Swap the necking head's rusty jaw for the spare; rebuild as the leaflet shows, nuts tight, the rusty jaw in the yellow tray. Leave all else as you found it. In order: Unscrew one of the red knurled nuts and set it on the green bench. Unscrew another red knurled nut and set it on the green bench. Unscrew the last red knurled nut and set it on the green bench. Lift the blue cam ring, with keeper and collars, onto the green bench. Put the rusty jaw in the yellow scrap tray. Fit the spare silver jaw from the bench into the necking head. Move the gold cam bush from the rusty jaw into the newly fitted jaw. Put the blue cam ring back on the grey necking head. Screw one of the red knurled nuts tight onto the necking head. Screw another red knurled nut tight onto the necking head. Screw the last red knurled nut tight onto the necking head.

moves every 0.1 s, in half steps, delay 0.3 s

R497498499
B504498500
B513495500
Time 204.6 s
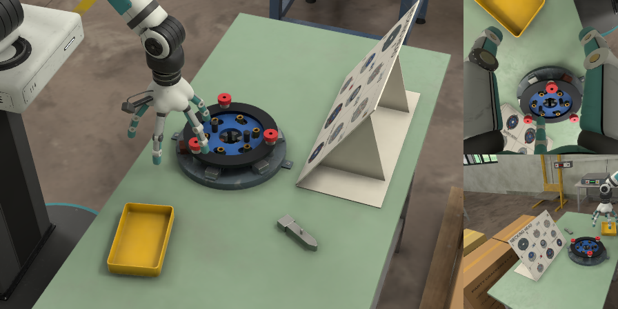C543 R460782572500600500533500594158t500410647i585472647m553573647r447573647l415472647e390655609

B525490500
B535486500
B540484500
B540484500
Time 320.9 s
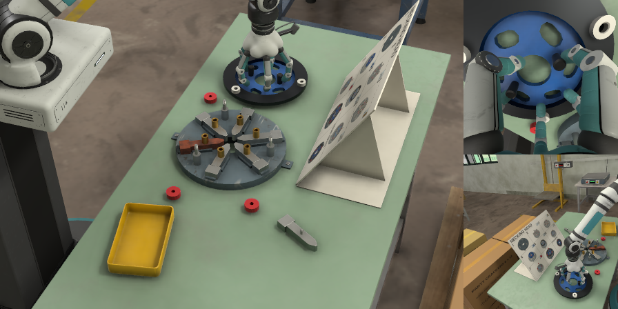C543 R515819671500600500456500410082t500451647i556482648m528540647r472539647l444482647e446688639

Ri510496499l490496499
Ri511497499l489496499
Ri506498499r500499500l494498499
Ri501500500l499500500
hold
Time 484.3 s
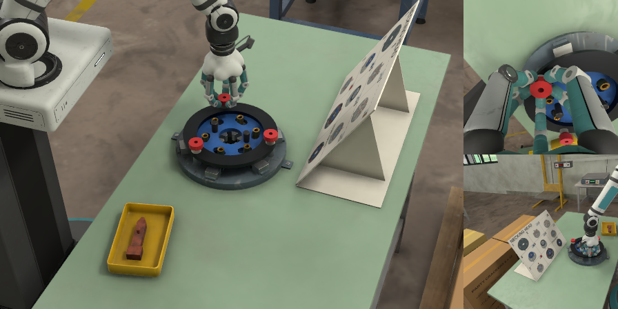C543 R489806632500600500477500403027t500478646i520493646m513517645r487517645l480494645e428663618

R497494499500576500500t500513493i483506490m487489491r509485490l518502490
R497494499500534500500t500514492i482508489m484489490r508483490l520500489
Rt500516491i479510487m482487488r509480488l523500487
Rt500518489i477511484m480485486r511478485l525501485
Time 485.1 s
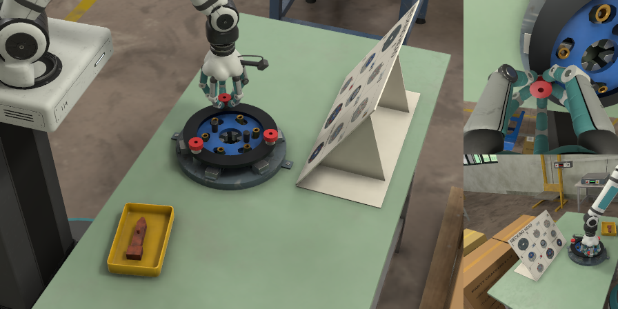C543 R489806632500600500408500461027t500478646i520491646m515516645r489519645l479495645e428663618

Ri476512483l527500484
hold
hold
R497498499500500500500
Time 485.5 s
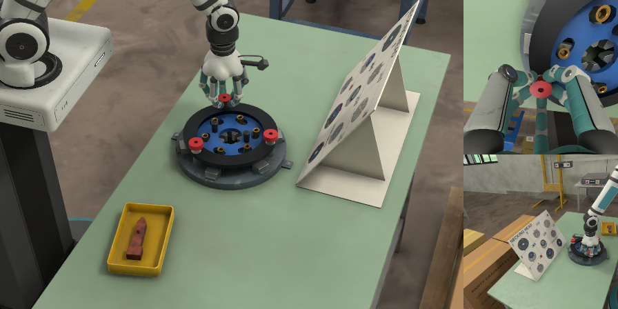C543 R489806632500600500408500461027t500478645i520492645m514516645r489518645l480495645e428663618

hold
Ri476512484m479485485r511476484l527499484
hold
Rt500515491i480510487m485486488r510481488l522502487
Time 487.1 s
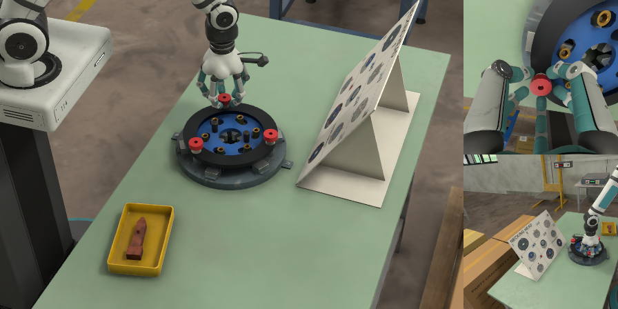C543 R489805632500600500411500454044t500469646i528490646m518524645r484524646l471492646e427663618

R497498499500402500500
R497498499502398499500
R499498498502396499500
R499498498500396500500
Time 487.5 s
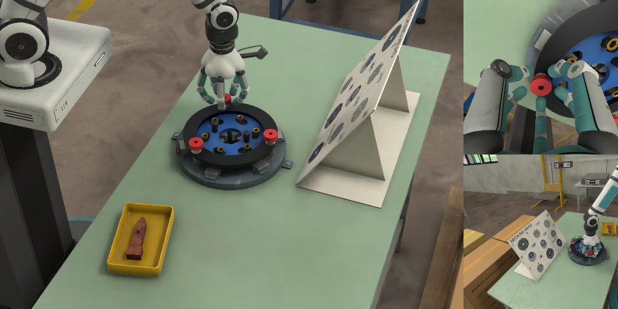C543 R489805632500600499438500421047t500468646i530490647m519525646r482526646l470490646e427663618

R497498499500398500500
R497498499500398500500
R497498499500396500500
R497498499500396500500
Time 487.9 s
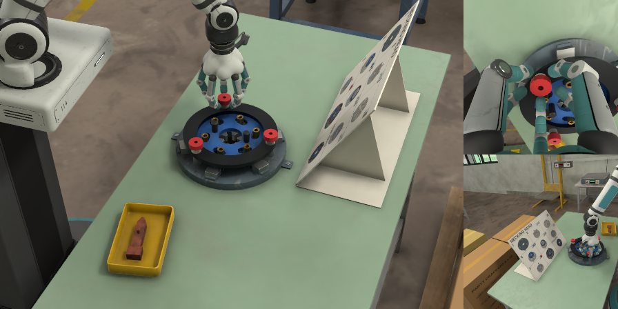C543 R489805632500600500513500401047t500468646i530490647m519525646r482526646l470490646e427663618

R497498499500398500500
R497498499500398500500
R497498499500396500500
R497498499500396500500
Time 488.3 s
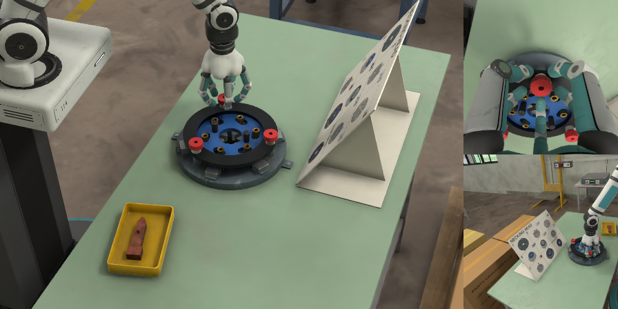C543 R489805631500600500573500432047t500468646i530490647m519525646r482526646l470490646e427663618

R497498499500410500500
R497498499500450500500
hold
R498498501500498500500
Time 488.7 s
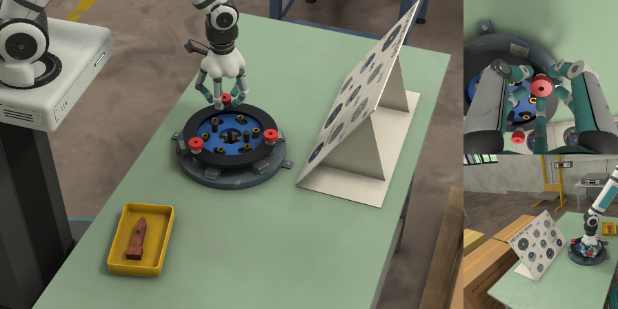C543 R489805631500600500600500505047t500468646i530490647m519525646r482526646l470490646e427663618

hold
hold
hold
hold
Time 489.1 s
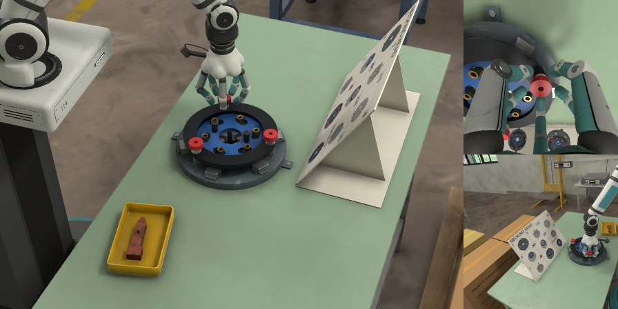C543 R489805632500600500596500527047t500468646i530490647m519525646r482526646l470490646e427663618

R499500498
R499502498
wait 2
R497498499499504498500
R497498499499508498500t500504500i496502500m498498500r502497500l503501500
R496498499500508500500t500507500i493503500m496495500r504494500l506502500
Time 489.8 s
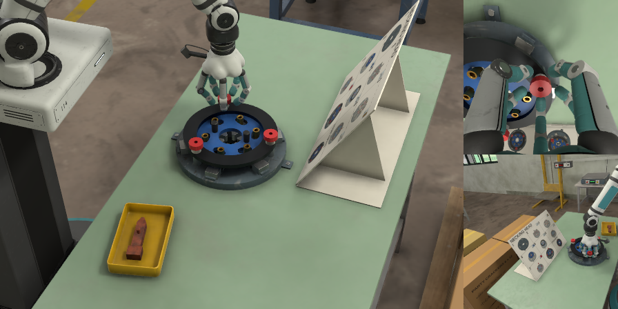C543 R489806632500600500596500527047t500468646i530490647m519525646r482526646l470490646e427663618

R497498499502508499500t500510500i490504500m494492500r506492500l510503500
R497498499502508499500t500511500i489504500m493491500r507491500l511504500
R497498499500516500500t500502499i496501498m498498499r502497499l503501499
R497498499500550500500t500508496i488504493m493491494r507490494l511503494
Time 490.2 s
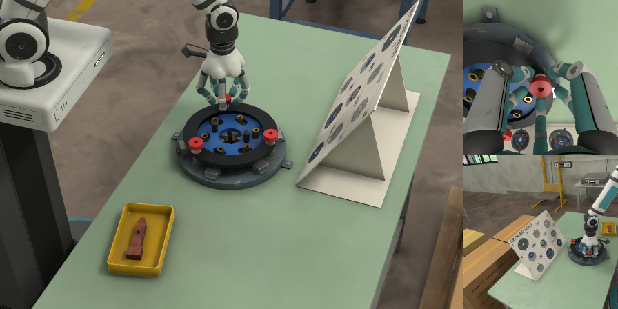C543 R489806632500600499597500523042t500472647i527491647m518524646r483523646l472491646e427663618

R497498499500584500500t500515490i478507485m487483486r513481485l521506486
R497496499500600500500t500520488i473511481m483479483r515475481l526507482
R497496499500604500500i475513482m481482484r511474482l526503484
R497494499502606499500i477516483m478485485r507472483l526498485
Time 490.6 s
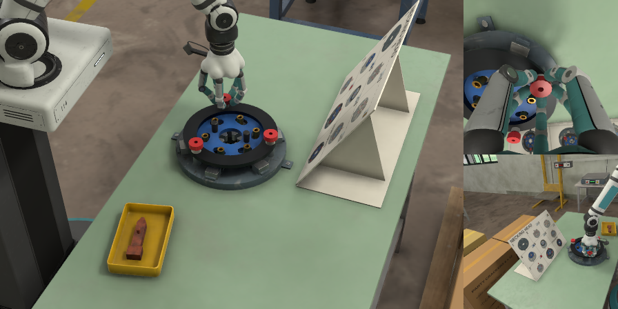C543 R489806632500600500600500503030t500478646i521492646m514518646r488520647l478494646e427663618

R499494498502606499500i479518484m476487485r505471484l526494486
R499494498500606500500i480520484m475488485r504471484l526492486
R497494499500606500500i480522484m474490486r502470484l527490486
R497494499499588498500i481524484m472491485r501470484l527488485
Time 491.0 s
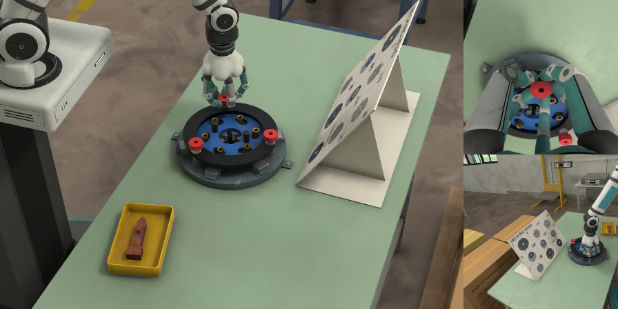C543 R489806632500600500573500432027t500480645i517488645m519512644r494521645l479500644e428663618

R497498499500478500500i483526484m471492485r499468483l528485485
Rt501518489i483527483m470494485r498468483l529483484
Rt501518489i483527483m471493485r500468483l529484484
hold
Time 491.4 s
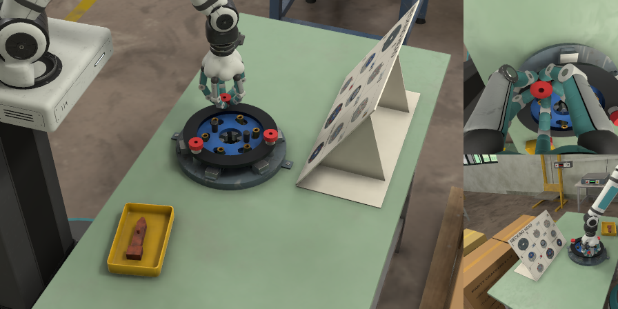C543 R489806632500600500510500401027t500479645i516486644m520510644r496521644l479502644e428663618

hold
R493498498500504500500t501514493i484514489m483490490r507479488l524495488
Rt500504498i496505498m494498498r501493498l507498498
R495498498500502500500t500499500i500499500m500501500r499500500l499500500
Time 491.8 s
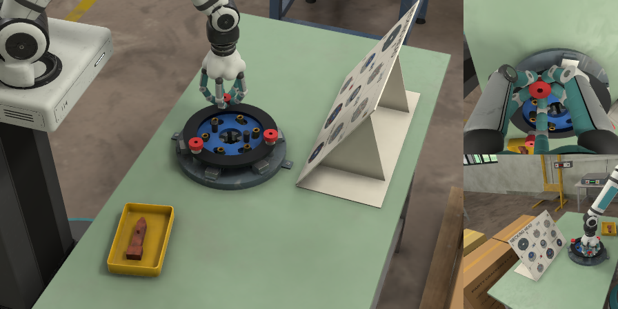C543 R490806632500600500535500406026t500479645i518491645m515514644r489519645l478496645e428664618

Ri501500500r499500500
R495500498500500500500t500500499m499501499
R495496498t500500499i501501499m499501499r499500499l500498499
R496474499t500497500i503501500m500503500r497502500l497498500
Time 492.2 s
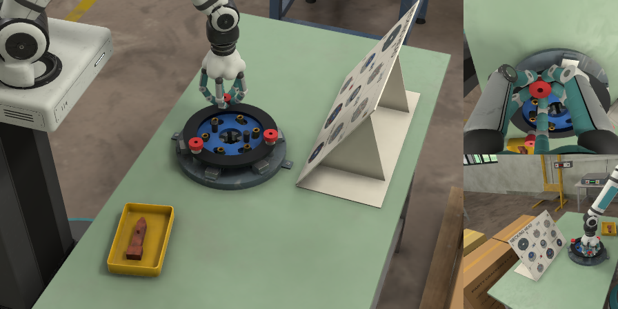C543 R490806632500600500536500407029t500478646i519490646m517514645r490521646l477497645e428663618

R496446499t500492501i509500500m502509501r493505500l493495501
R495420498t500488501i514499500m505514501r491508501l489494501
R495408491t500487501i515498501m506514501r491509501l488493501
R488410470t500488500i514497501m507512501r491510501l488494501
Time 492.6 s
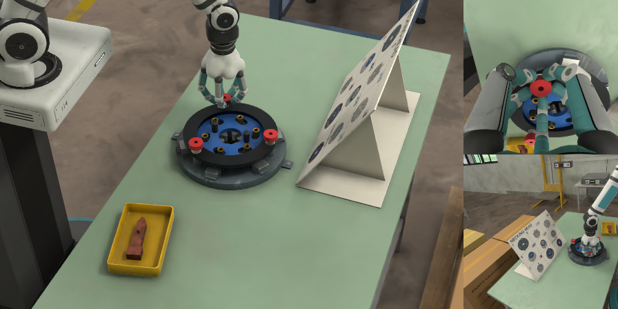C543 R489806632500600500536500407032t500476645i521489646m518516645r489521645l476496645e426662618

R477424446500502500500t500488500i512497501m506510501r492510500l488495501
R466452425t500488500i512496500m507510500r492510500l488496500
R461476410t500489500i511497500m506510500r493509500l489496500
R458492402l493498500
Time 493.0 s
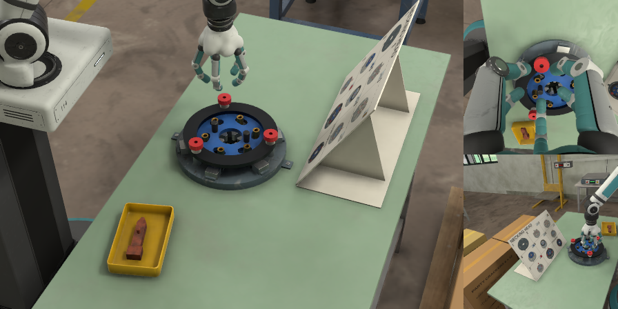C543 R488786629500600500536500407061t500461647i536488646m523531646r478531646l463489646e413655614

R458498402
R456500403498502501500i502499500
R456500403
R458498402
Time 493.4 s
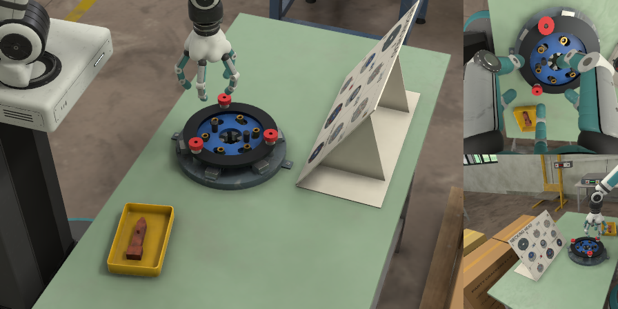C543 R480779610500600501535501406087t500448646i549484646m530542646r470542647l451484647e402651608

R460498402
R458500402498502501500
R458500402
R461500410
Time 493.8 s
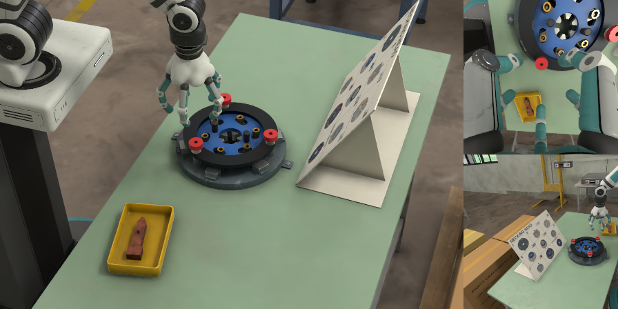C543 R471779589500600501534501406090t500447646i550484646m531543646r469543647l450484647e395650604

R466500419
R473498435
R479498452498502501500
R489500474
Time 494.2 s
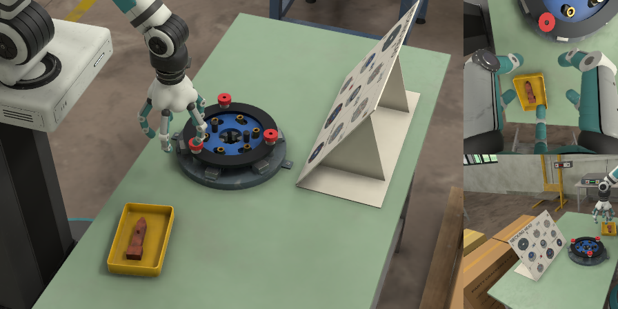C543 R463779570500600501534501406090t500447646i550484646m531543646r469543647l450484647e393649601

hold
hold
hold
hold
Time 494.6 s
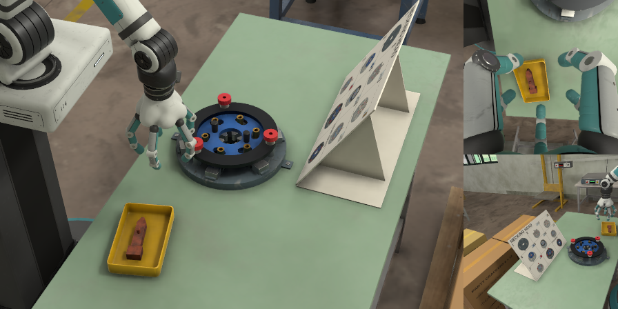C543 R457779557500600500533500406090t500447646i550484646m531543646r469543647l450484647e393650599

hold
hold
R498500501
hold
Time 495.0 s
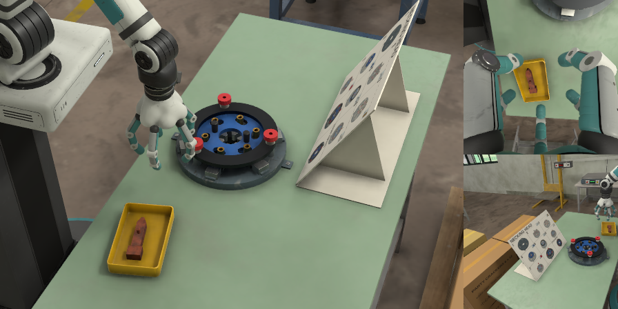C543 R458779557500600500533500406090t500447646i550484646m531543646r469543647l450484647e393650599

hold
hold
hold
hold
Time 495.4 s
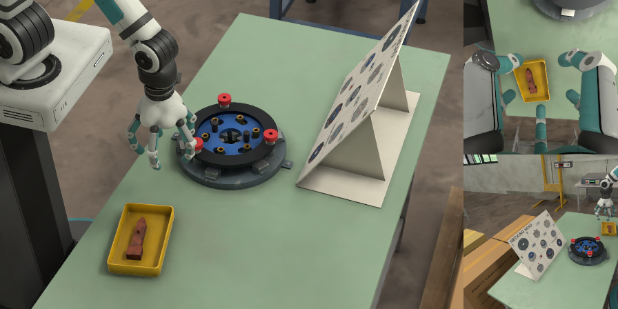C543 R458779557500600500533500406090t500447646i550484646m531543646r469543647l450484647e393650599

hold
hold
hold
hold
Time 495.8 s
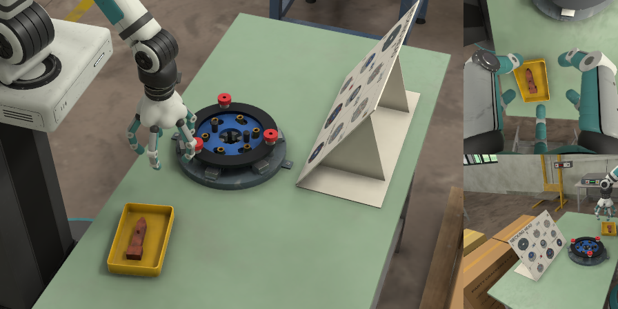C543 R458779557500600500533500406090t500447646i550484646m531543646r469543647l450484647e393650599

done
